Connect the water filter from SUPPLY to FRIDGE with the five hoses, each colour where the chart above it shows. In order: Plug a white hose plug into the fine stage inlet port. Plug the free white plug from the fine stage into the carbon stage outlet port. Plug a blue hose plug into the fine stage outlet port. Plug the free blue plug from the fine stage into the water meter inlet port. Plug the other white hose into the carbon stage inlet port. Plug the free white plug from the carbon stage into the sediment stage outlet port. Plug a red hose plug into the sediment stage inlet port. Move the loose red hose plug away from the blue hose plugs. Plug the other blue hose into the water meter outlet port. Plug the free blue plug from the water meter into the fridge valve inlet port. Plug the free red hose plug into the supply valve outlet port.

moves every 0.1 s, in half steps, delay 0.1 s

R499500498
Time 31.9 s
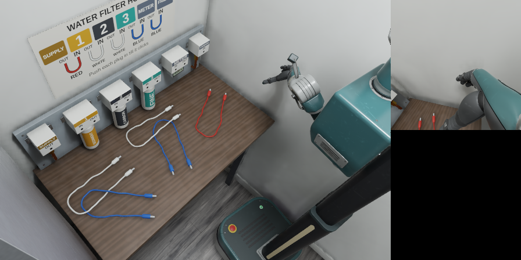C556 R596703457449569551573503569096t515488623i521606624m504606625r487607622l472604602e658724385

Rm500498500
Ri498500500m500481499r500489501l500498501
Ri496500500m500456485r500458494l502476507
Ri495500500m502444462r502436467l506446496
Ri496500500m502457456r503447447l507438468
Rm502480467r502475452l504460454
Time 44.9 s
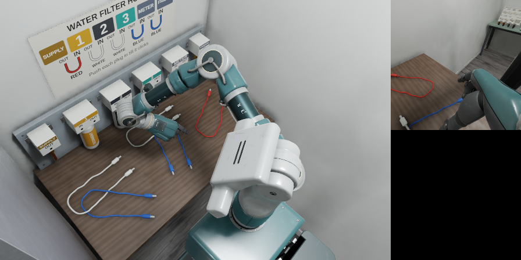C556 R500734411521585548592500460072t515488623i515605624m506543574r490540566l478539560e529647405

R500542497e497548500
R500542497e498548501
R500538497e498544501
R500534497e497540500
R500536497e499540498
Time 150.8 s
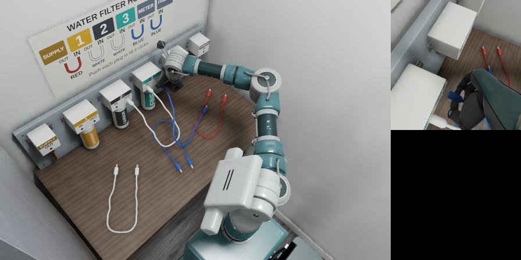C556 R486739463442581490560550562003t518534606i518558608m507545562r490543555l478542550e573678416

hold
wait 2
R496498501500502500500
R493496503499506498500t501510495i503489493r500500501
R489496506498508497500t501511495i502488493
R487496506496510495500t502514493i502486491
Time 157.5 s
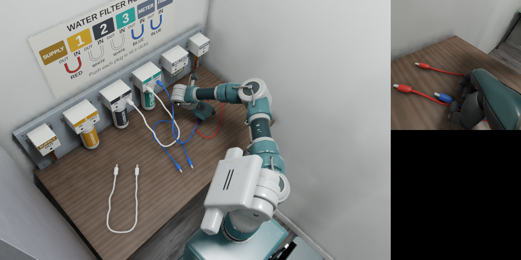C556 R536777465506589544593511465009t518530605i518563607m506544573r490540565l479539559e570692418

R503518510505504509500
R502520506
R502522503
R501522502501500502500
hold
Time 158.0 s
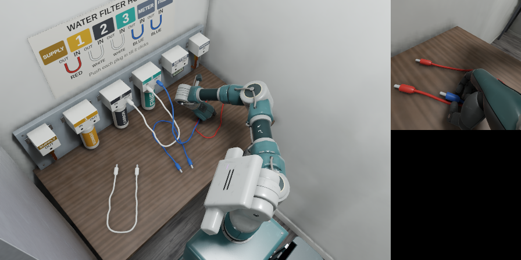C556 R537782468501588547591518463011t518529606i518565607m506544574r490540566l478539560e571695418

R500504497
Ri499500501
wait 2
Rt500505500i500496501
hold
Ri500496501
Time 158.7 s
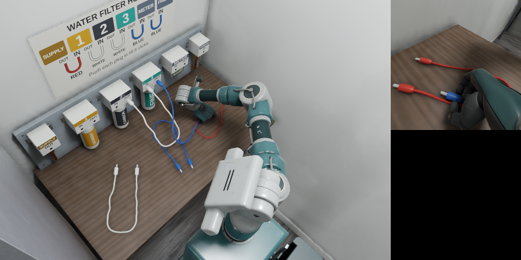C556 R537783469501588547591519463009t518530606i518564607m506544574r490540566l478539560e571696418

Ri500495500
Rt500498500i500499500
Rt500505497i501493497m500500499r500500499l501500499
Rt502513492i503486492m500500497r500500497l501500497
Rt502519489i504482489
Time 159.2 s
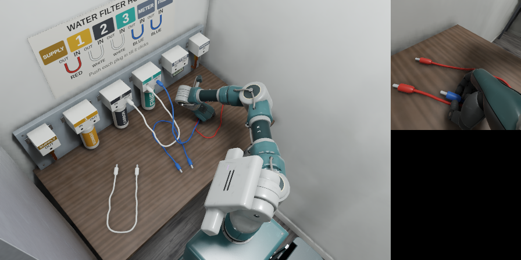C556 R537784469501588547591519463004t518533606i518560607m506544574r490540566l479539560e571696418

Rm500500497r500500497
Rt501519489i502482489m500500497r500500497l501500497
Rm500500497
Rm500500497r500500497
Rm500500497r500500497l500500498
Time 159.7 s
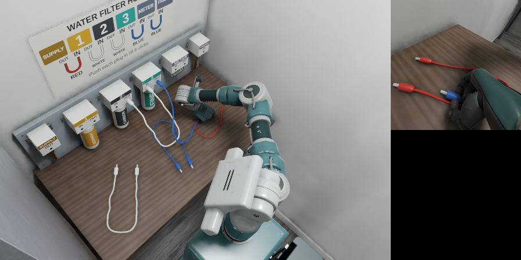C556 R536784469501588547591519463002t519534606i519559607m506544569r490540561l479539555e570696418

R500498497
R496480488500498500500t502519488i503481488m500500497r500501497l500500498
R492458481500496500500
R485442478498488501500t501516491i502484491m500500497l500501498
R480438485498478501500t500511494i502488494m500500497r499501498
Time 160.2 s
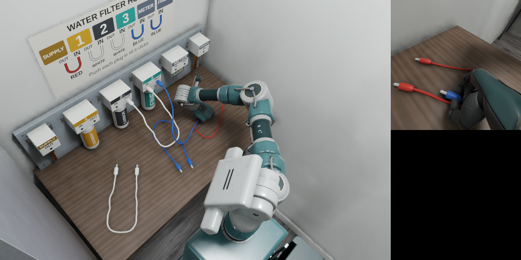C556 R536780467500588547591519464002t519534606i519559608m506544565r491541558l479539553e572694418

R473436498496464501500t500509495i501490495m500501498
R466434512494452502500r499501499l500501499
R464432519494444502500r500502499
R462432520494440502500
R462430520494440502500e525468493
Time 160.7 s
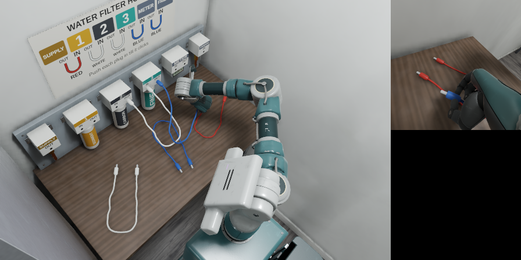C556 R528765468484590541598520494003t518534606i518559608m506545562r490542556l478541551e578686417

R462432520494440502500e522468493
R464432519494442502500
R464434519493442503500
R467438519494448505500
R468446515495454504500
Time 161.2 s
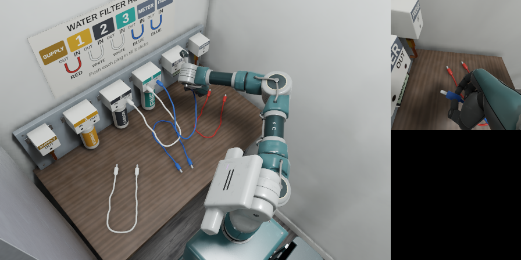C556 R518748473466591522588523542003t518534606i518559608m506545562r490543555l478541550e584679415

R478458510497464502500
R483468508498472501500
R491482502500484500500
R496492498500494500500
hold
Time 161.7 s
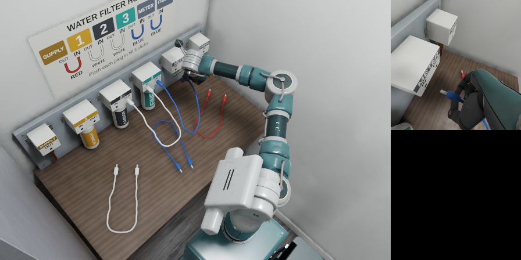C556 R512739475460591508572526565003t518534606i518559608m506545562r490543555l478541550e586677415

hold
hold
R494500505502496503500
R487500516507494505500
R483500521507492505500
R481500518505492506500
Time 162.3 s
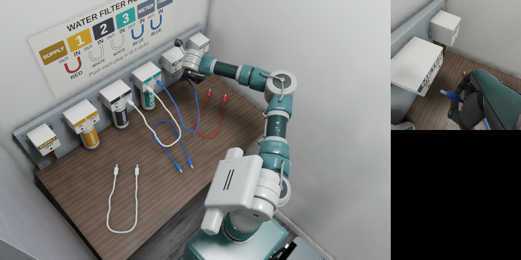C556 R511739477458590508570526567003t518534606i518559608m506545562r490543555l478541550e585678415

R484498515504494505500
R486498511
R487498510503498500500
R488498507
R494498505501500502500
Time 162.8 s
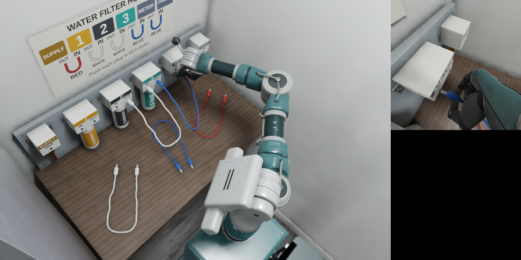C556 R507739481455589509566526570003t518534606i518559608m506545562r490543555l478541550e582679415

R496496501t501510495i502490494l500501500
Rt502512494i503488493
Rt502514492i503486491
Rt503516491i503484490
Rt503518490i501483489
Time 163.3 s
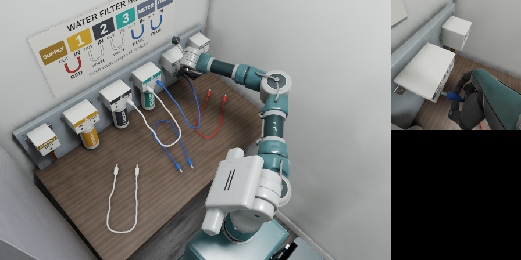C556 R507739482454589510566526570003t517534606i521558608m506545562r490543555l478542550e582679415

Rt503516491i502485491
Rt503518490i504483490
Rt502516491i503485491
Rt502517490i503484490
Rt503519489i504483489
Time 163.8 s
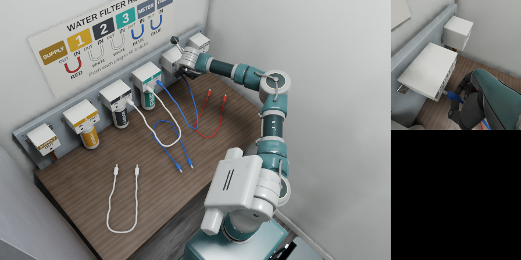C556 R506739482454589509566526571003t518534606i518558608m506545562r490543555l478542550e581679416

hold
Rt502515492i502487492
Rt502514493i503488493
Rt502516491i503486491
Rt502517490i502485490
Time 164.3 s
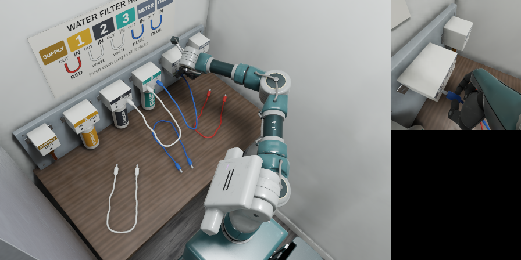C556 R506739482455589509566526571003t518534607i519558608m506545562r490543555l478542550e581679416

Rt502519489i498482487
Rt504516490i501484489
Rt503512493i502488493
Rt502509495i501491495
hold
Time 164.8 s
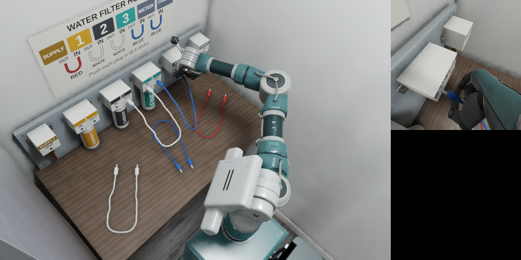C556 R506739482455589509566526571002t518534607i520558608m506545562r490543555l478542550e581679416

Rt502511494i499489493
Ri501491494
Rt503510495i502492495
hold
hold
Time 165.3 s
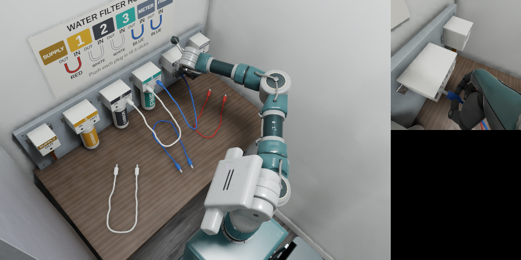C556 R506739482454589509566526571003t518534607i519558608m506545562r490543555l478542550e581679416

hold
hold
hold
hold
hold
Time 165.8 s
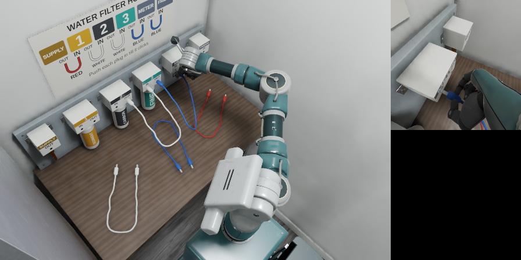C556 R506739482455589509566526571003t518534607i519558608m506545562r490543555l478542550e581679416

R497496500500504500500t502511494i501490494
R493496501499506498500t502512493i501489493
R491496502499508498500t503514492i502487492
R491496502499510498500t503517491i503485491
R494496502499508498500t504519489i504483489
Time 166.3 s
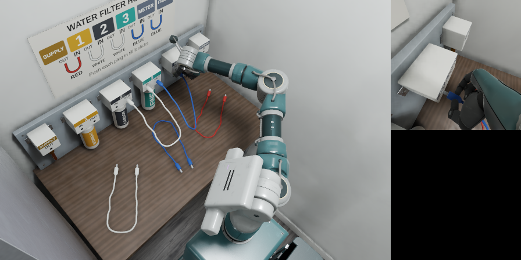C556 R505739483456589510569526568003t518534607i518558608m506545562r490543555l478542550e579678416

Rt504522487i504481487
R497498502t505524484i505479484
Rt505526482i506477482
hold
hold
R494498505499506498500
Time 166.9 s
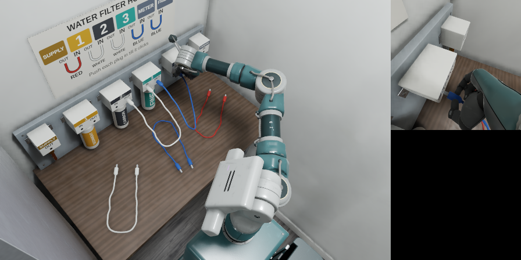C556 R505739483456589511571526566002t518534607i518558608m506545562r490543555l478542550e577678416

R488498507499512498500
R485496510499514498500
R484496512499512498500
R484498512499508498500t504525483
R483498514499506498500
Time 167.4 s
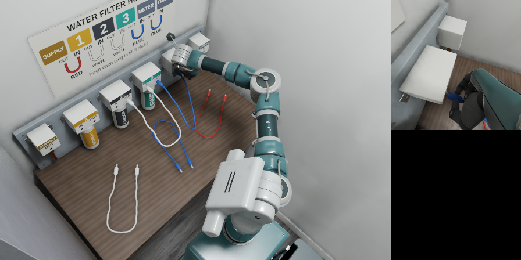C556 R504738483459590513576526559002t516535606i518558608m506545562r490543555l478542550e573678416

R486500514
R486500511
hold
R486500508
hold
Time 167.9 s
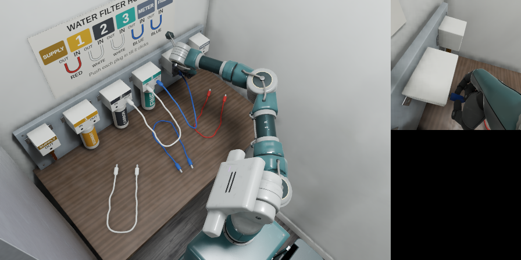C556 R503738485460591514578526557001t512536605i518559609m506545562r490543555l478542550e570678416

hold
R493500503
R497500500
R500500497
R502500493
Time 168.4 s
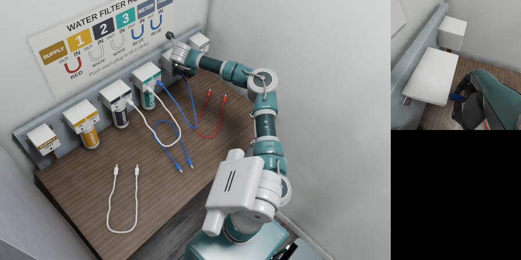C556 R503738485460590514578526558001t512536605i518559609m506545562r490543555l478542550e570678416

R502500493
hold
hold
hold
Rt504513493i503486492
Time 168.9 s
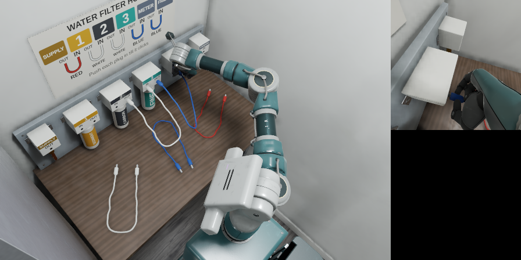C556 R503738484460590514577526558001t513536606i518559609m506545562r490543555l478542550e572678416

Rt499500500i500499500
Rt500499500i500501500
Rt500498500i500502500
Rt500497500i500502499
Rt500497500i500503500
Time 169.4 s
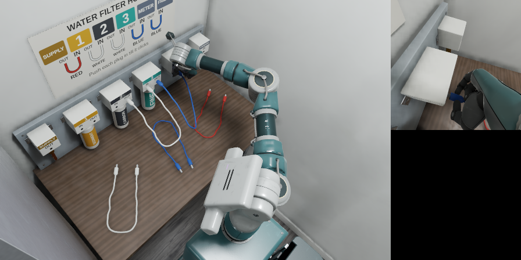C556 R503738484460591514578526558004t513534606i518560609m506545562r490543555l478542550e572678416

Rt501494502i499506499m500499504r500498504l500499503
Rt503495500i499504499m500499506r500499504
Rt504498500m500500507r500498507l501498506
Rt503501500i500499500m500500506r500499504l501499503
R502498496501494502500i500499500m500500506l501498504
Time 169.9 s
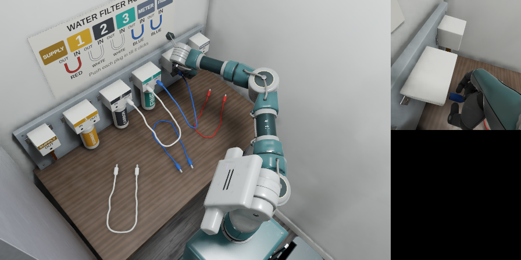C556 R504739484460591514578526558012t516528606i517565608m506544569r490541561l478540555e572678416

R506502495502486503500t501501500r500500502l501499503
R508504494504478505500r500500502
R508504494507476505500r500500502e534504498
R505502493505480503500r500500502l500500501e526500497
R503500495r500500502l500500501
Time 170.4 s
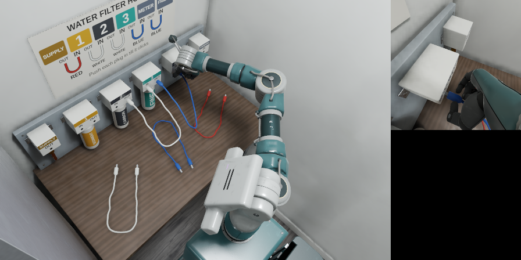C556 R505739484455589510568526569010t517529606i517565608m506544574r490541564l479539559e578679416

hold
hold
R499496498t500505500i501495500
R496496498
Rt500499500i500495500
Rt500498500i500495500
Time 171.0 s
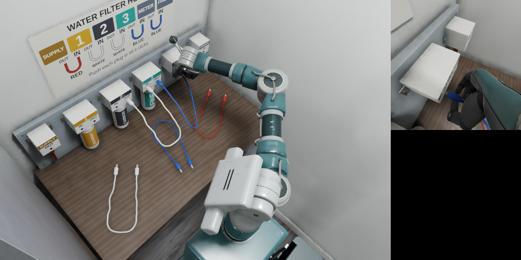C556 R505739483455589509566526571006t517532606i518561608m506544574r490541566l479539559e579678416

Rt501503498i501495497
R500498497t502515493i503487491m500500498r500500498l500501498
Rt503524487i505481485m500500497r500500497l501500497
Rt503524486i504479485
Rt503524486i504478486m500500497r500500497l501500497
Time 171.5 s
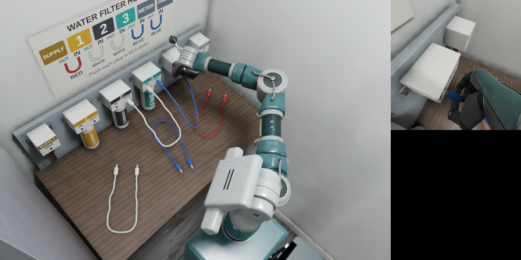C556 R505740484455589509566526571003t518533605i519558606m507544572r490541564l479539558e579678416

Rm500500497r500500497
Ri505478485m500500497l500500498
Rt504523485m500500497r500500497l500500498
hold
Rm500500497r500501497l500501498
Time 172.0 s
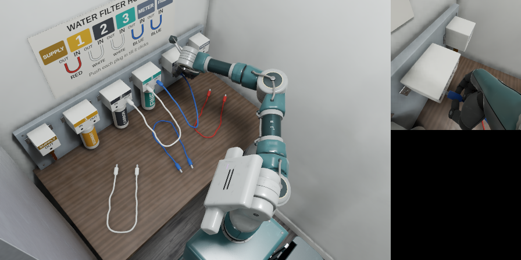C556 R504739484455589509566526571001t517535606i518558607m507544568r490540560l479539554e579678416

hold
R497498500500502500500m500500497l500501498
R494496502500506500500m500501498r499501498
R490496503499510498500
R487496506498512497500
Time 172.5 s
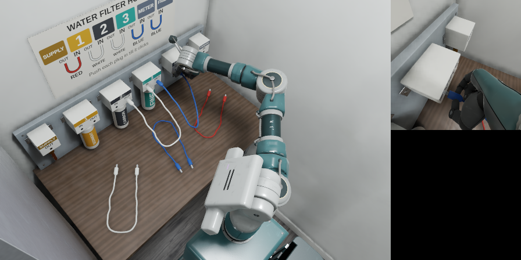C556 R504739484455589510567526569001t517535606i518558607m507544564r490541557l479540552e578678416

R484496505498514497500m500500499r500501499l500501499
R482496507499514498500
R481496508499512498500
R479496509499512498500
R478496510
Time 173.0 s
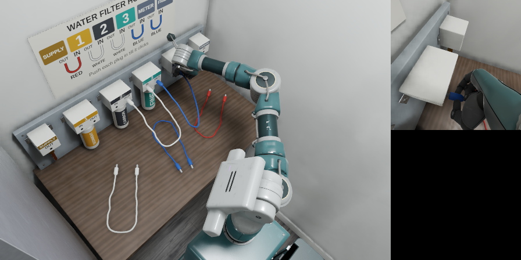C556 R504739484459590513576526560001t513536605i518558607m507545562r490543556l478542550e572678416

R476498512
hold
hold
hold
R479496506
R477496506
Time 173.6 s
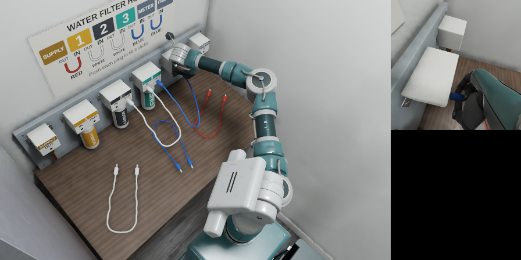C556 R503739485460590515578526557000t511537604i518558607m507545562r490543556l478542550e569678416

R477500506
R479504506
R485504507
R487504510
R486502508
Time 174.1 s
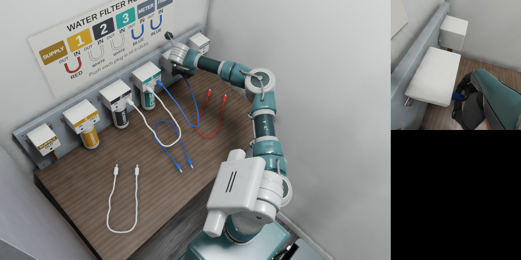C556 R502739486460590515578526557000t512537604i518558607m507545562r490543556l478542550e568678416

R485500507
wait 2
R491500502
R498500497
R503500495
R507500492
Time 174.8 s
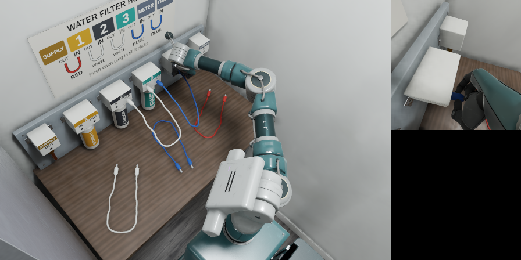C556 R502739485459590515578526557000t513536604i518558607m507545562r490543556l478542550e569678416

R507498492
hold
hold
R502498496t505517491i504482489
Rt501506497i501493497
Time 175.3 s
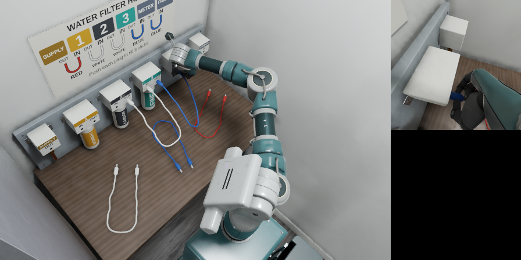C556 R503739485459590514577526558000t514536605i519558607m507545562r490543556l478542550e571678416

Rt500499500i500499500
R507500492t500499499i500501500
R518496483t500498499i500501499
R529490472t500498499i500502499
R538480462500502500500t500495501i500505499m500500502r500499502l500499501
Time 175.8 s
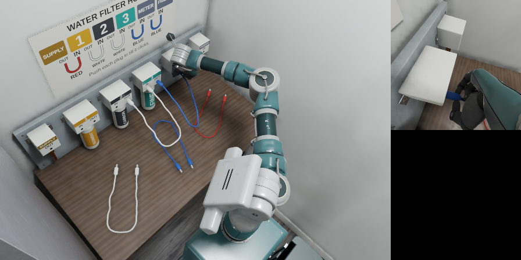C556 R505739483460590514577526558004t514533605i518560607m507545562r490543556l478542550e573677416

R537474450t502494501i499507500m500499506r500497503l500499503
R519486428500506497500m500498507r500498506l501498506
R498504404503512495500t502498501i499503501m500499507r500499504
R483518388505516493500m500500506r500500503l500499503e494492499
R482520384505516493500t501500500r500501504l500500502e480488501
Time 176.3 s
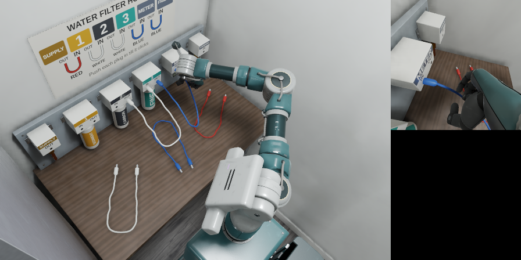C556 R510737467462591518581523554013t516527606i517567607m507543570r490540561l479539556e583676415

R482522381502516493500m500500503r500500504l500500502
R482522381502516493500r500501503
R480522383502518493500r500500502l500500502
R480524383503518495500
R477526385503518495500l501500501
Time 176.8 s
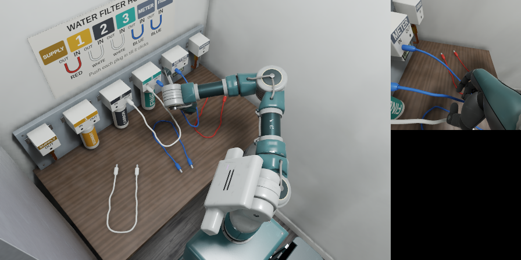C556 R505742439470592526589517542013t517527606i517567608m507543574r490541565l478539559e576674415

R473528389505516493500e418496499
R464534393504516492500
R454538398504516492500
R448544406502516493500
R440546412503516495500e374510467
